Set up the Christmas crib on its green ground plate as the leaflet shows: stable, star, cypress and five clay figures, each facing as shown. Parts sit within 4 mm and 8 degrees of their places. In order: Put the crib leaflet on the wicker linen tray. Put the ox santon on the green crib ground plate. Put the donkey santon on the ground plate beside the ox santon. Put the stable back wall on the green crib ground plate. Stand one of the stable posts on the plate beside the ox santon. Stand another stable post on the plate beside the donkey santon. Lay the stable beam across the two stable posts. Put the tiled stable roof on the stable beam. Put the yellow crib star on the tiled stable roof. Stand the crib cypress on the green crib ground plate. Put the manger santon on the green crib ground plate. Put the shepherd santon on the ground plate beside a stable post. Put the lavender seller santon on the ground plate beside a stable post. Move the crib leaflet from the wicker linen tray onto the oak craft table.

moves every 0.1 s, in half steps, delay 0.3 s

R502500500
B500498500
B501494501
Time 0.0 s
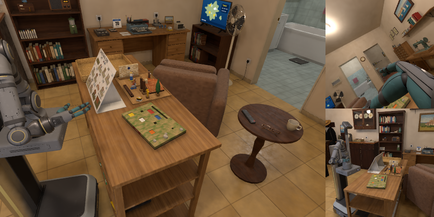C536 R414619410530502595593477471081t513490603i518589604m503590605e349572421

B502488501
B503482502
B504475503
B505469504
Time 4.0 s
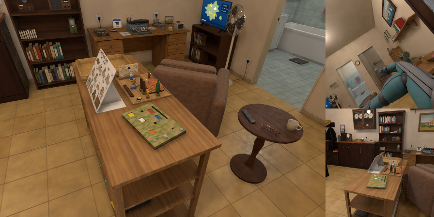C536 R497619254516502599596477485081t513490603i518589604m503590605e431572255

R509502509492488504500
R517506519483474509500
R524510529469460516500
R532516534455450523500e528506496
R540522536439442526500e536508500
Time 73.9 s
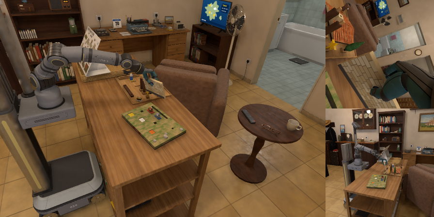C536 R488644503541590485567482572009t513526605i518548605m503547605e378592471

R507562484500512498500
R503540492
hold
hold
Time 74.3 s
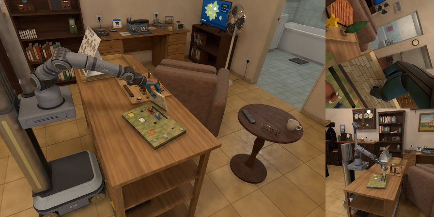C536 R493658493541589481575480563009t513526605i518548605m503547605e382596471

hold
hold
R500496502500496500500
R500496504502492500500
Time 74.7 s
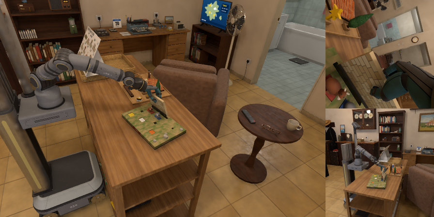C536 R493663492540589479577479561009t513526605i518548605m503547605e383597472

R500500502
R500508500
R500514500
R500516500
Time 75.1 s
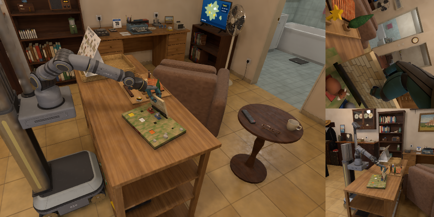C536 R493662492541589480576479562009t513526605i518548605m503547605e383598471

hold
R498506500
R494502498
R492502497
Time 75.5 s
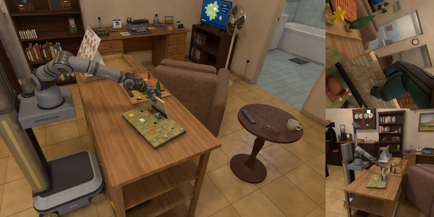C536 R493664492541589481574479563009t513526605i518548605m503547605e384599469

R494502500496500504500
R500502508493500508500
R511500515487500517500
R517500519483500521500
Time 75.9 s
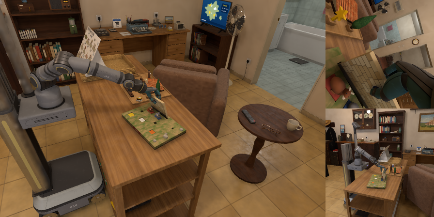C536 R492665492541589481574479563009t513526605i518548605m503547605e383599469

R521500521482502525500
R521500521481502523500e535530548
R515500515485502517500
hold
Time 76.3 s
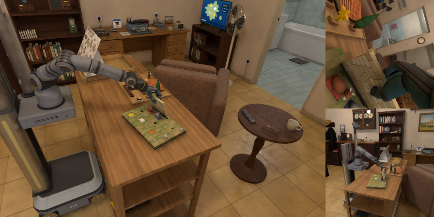C536 R493666494535591477576488564009t513526605i518548605m503547605e386599473

hold
R500498502
hold
hold
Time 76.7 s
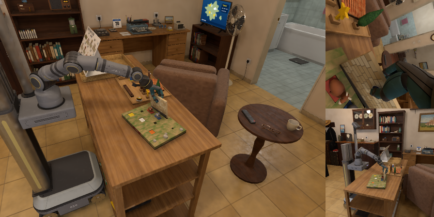C536 R496666496525592469577501564009t513526605i518548605m503547605e390603479

hold
R504498502500500508500
R508500502503498514500
R508504502505498516500
R506506498507498512500
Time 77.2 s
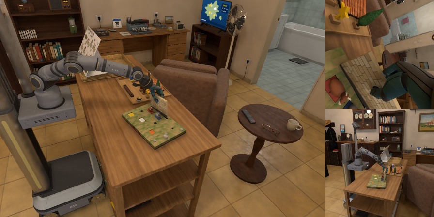C536 R496666496525592468577502564009t513526605i518548605m503547605e390603480

R506510494507500510500
R507512492508500507500
R507516492
R506514494
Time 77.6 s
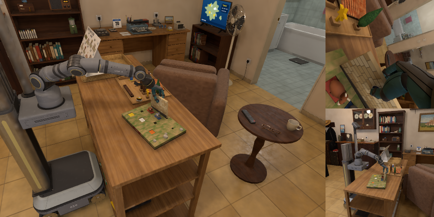C536 R497667496518594470576506565009t513526605i518548605m503547605e393608481

R502510496
hold
hold
hold
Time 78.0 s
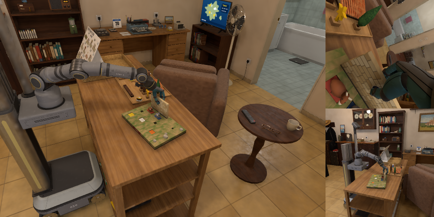C536 R498669495515595474576506565009t513526605i518548605m503547605e395613481

Rt500505499m500498500
Rt500502500i500499500m500499500
Rt500499500i500501500m500501500
Rt500499500i500501500
Rt500498500i500502500m500502500
Rt500497500i500503500m500503500
Rt500495500i500507500m500508500
Rt500497500
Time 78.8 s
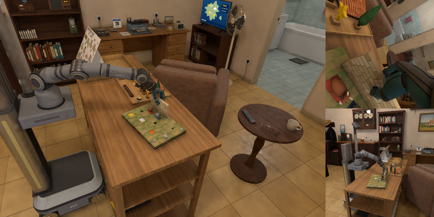C536 R498670495515595474576506565011t513525605i518549605m503548605e395613480

hold
Rt500501500
hold
hold
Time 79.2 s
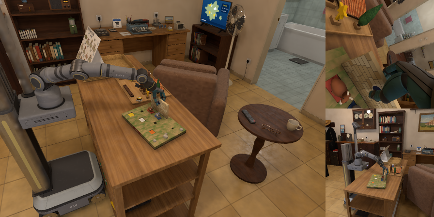C536 R498670495515595474576506565022t513521605i518555605m503556605e395613480

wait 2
R498484502502502500500
R496466506504504502500
R495448510510514501500
R491438517516522501500t500499500i500501500m500501500
R480442529520532501500t500496500i500504500m500504500
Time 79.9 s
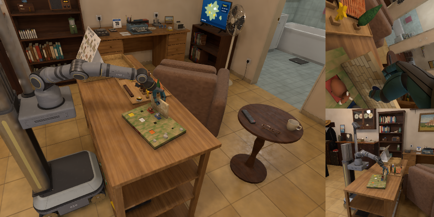C536 R497669495515595474576506565022t513522605i518556606m503557605e395613480

R469454544524536501500
R459470555528540500500
R454484559530542500500
R451492557530542500500
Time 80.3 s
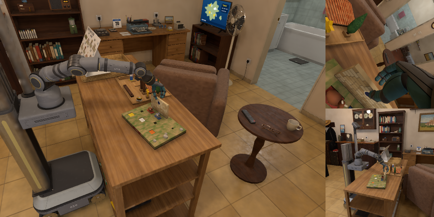C536 R496660498512597480583501555026t513520605i518559606m503559605e393607481

R449496557530542500500
R451498555530542498500
R453498555530542498500
R453500553528542498500
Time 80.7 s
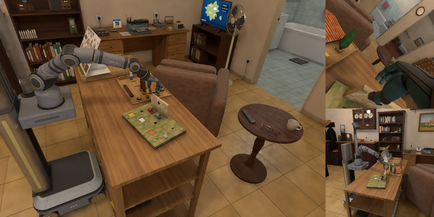C536 R488657508509599494594494534030t513518605i518560606m503560605e386596483

R455500553528542496500
R455500553528542496500
R455500551530542494500
R455498551530542494500
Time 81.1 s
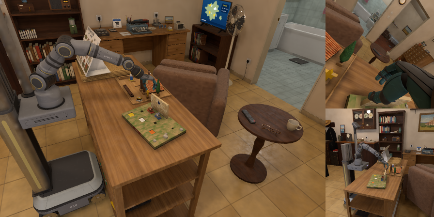C536 R481657517511599507599489511030t513518605i518560606m503561605e380587490

R455498551530542494500
R455498551530544494500
R457500553528544492500
R455500553528544492500
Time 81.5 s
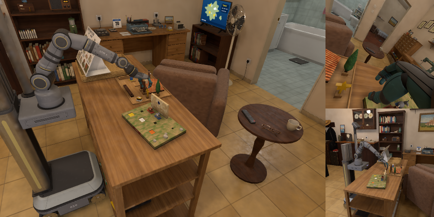C536 R474657526517597520598486486030t513518605i518560606m503561605e373582501

R455498553527542490500
R455498555527542488500
R455498555527542488500
R454498559527544488500
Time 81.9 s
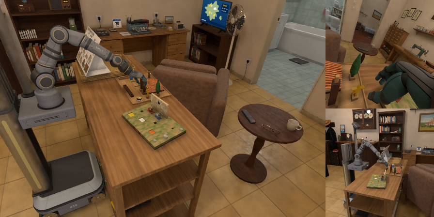C536 R467658534526592529591487462030t513518605i518560606m503561605e364580516

R452498559527544486500
R450502561525542486500
R450504565525542486500e422554573
R454512565525542486500e430560566
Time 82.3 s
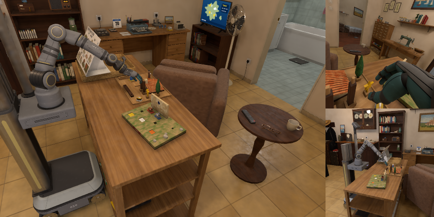C536 R460658543538585535579490440030t513518605i518560606m503561605e353584531

R462522564525540486500
R479532555521536487500
R501540544519532489500
R514538529515526491500
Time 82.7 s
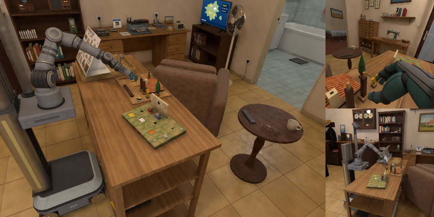C536 R453659553553577536562494422030t513518605i518560606m503561605e341592544

R519534519512518493500
R515522509
hold
R504504500502502500500
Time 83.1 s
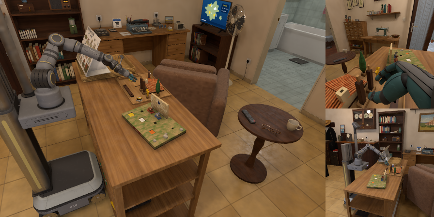C536 R453664561563570534548499412030t513518605i518560606m503561605e338603552

hold
hold
hold
hold
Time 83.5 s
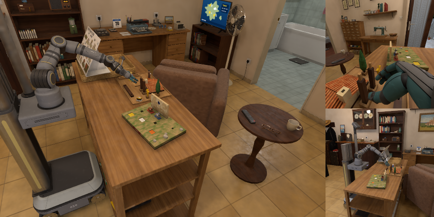C536 R454666561565568533545500411030t513518605i518560606m503561605e339607554

hold
R502498498
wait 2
R512510501
R520520507498498500500
R531530510
R533534514
R533534514
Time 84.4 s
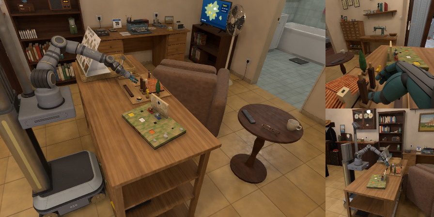C536 R455667562565568533545500411030t513518605i518560606m503561605e339607554

R531532514
R525526512
R521520509
R514514505
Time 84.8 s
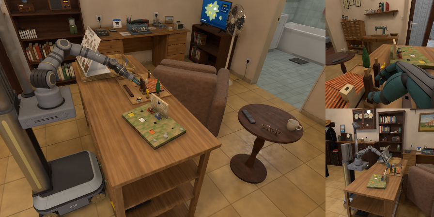C536 R460672564565569533546500411030t513518605i518560606m503561605e344612555

R510510503
R506506502
hold
hold
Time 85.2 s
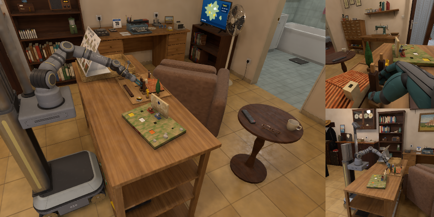C536 R463675566565569533546500411030t513518605i518560606m503561605e348615556

Rt500506500i499496500m500497500
Rt500509500i499494500m500494500
Ri500494500
Rt500507500i500494500m500494500
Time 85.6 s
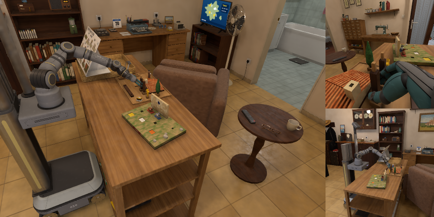C536 R463676566565569533546500411030t513518605i518560606m503560605e349616556

Rt500507500i500494500m500494500
Ri500494500m500494500
Rt500505498i500497499m500499499
Rt501508497i500496498m500499499
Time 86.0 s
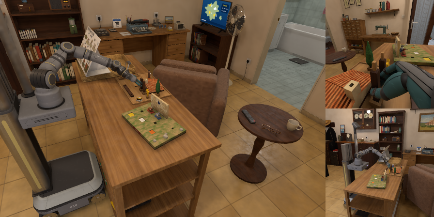C536 R463676566565569533546500411014t513527605i518553606m503554606e349616556

hold
hold
hold
R502486498
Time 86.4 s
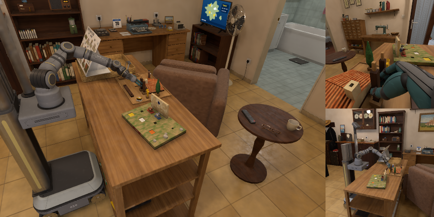C536 R463676566565569533546500411012t513528605i518552606m503553606e349616556

R502474498
R502462498
R502456500
R500442498498498500500
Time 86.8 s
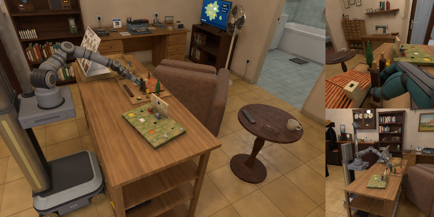C536 R464675566565569533546500411012t513528605i518553606m503553606e349616556

R500426496496498500500
R501402490492498500500
R503382482492496500500
R504368468490496501500
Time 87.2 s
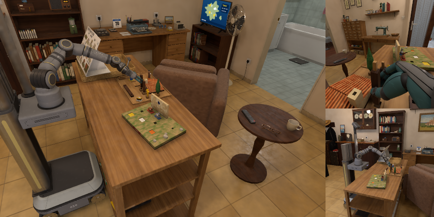C536 R464668566565569533546499411012t513528605i518553606m503553606e348612555

R507366451488496501500
R510376427486496501500
R510392405486496501500
R513414383484494503500
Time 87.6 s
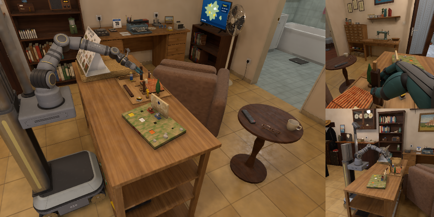C536 R464650563564570531548495412012t513528605i518553606m503553606e347602550

R514436369484494503500t500507498m501497499e502438438
R517462359484494503500e506446439
R519482355484494501500
R529504356484494501500
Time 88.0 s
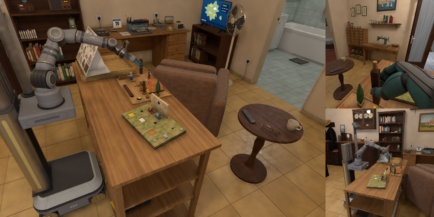C536 R465633548562573527551489414012t513528605i518553606m503553606e345591542

R542524363484496503500
R550548373486496503500
R553568385486496503500
R550592403486494501500
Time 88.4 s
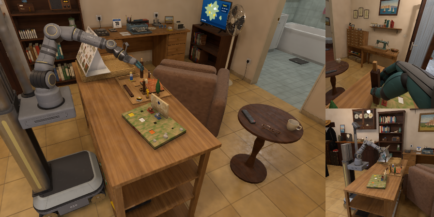C536 R469630526561576523554482418012t512528605i518552606m504553606e347584534

R543610421486494501500
R522624443488496501500
R501626458490496503500
R474614472492498502500
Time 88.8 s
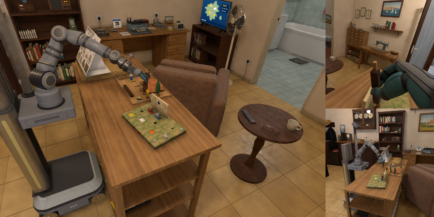C536 R477641508559579518556476421012t512528605i518552606m504553606e358586531

R457594479492498500500
R455570485494498500500
R461552488
R475532492t502507498m500497498
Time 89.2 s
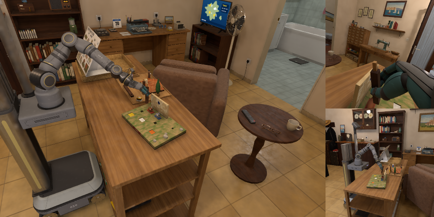C536 R477660501558580515558472423012t512528605i518552606m504553606e367596537

hold
hold
hold
R500500500
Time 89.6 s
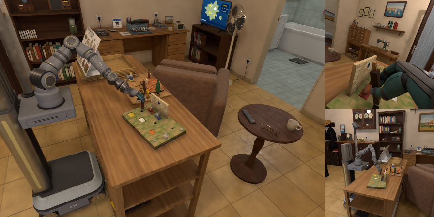C536 R471669499558580514559471424012t513528605i518552606m504553605e366603543

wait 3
R500500500
hold
hold
R500508500500494500500
R498514498500488498500e506512504
R498518498
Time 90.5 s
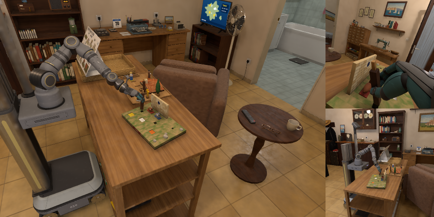C536 R470669500558581514559471424012t514528605i518552606m504552605e365603543

R498516498
R500512498t500507498m500498500
R500506500
R500504504
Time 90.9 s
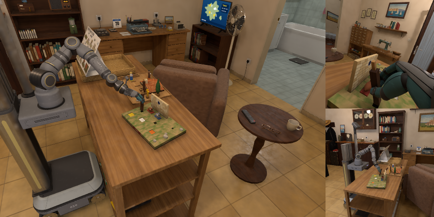C536 R470671500558580516561470427012t514528605i518552606m504552605e366604544

R500504508502500500500
R500504500514500499500
R499502490528500498500
R499502478538500498500
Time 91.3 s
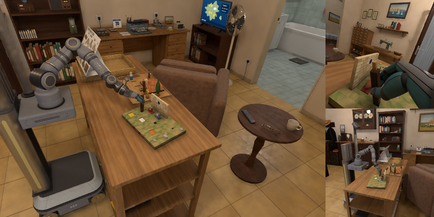C536 R470672500558580517562470428012t513528605i518552606m504553606e367606544

R498502474542500495500
R498504472544500495500
R498506472544500495500e534466436
R499508478532498496500e527480454
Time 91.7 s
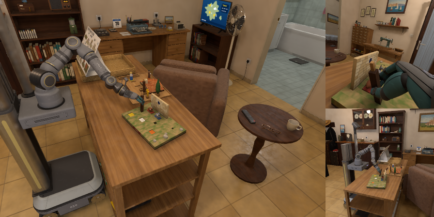C536 R470673499558577525562478425012t513528605i518552605m504553606e369602540

R499508486
R500512494
R500514498
R500512498
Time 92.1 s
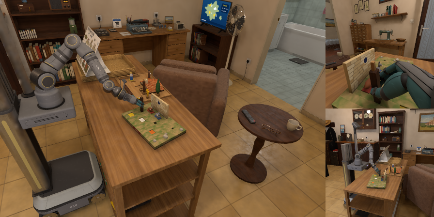C536 R470673496560568541561493421012t513528605i518552605m504553606e374596530

R500508498
hold
hold
Rt501505499i500497499m500498499
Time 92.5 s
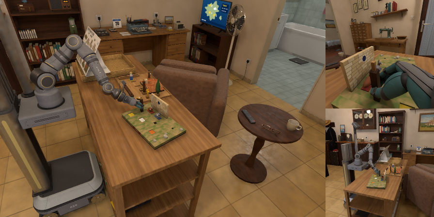C536 R469675495560566544562496422012t513528605i518552605m504553606e376597529

Rt500502500i500499500m500499500
Rt500499500i500501500m500501500
Rt500499500i500501500m500502500
Rt500498500i500502500m500502500
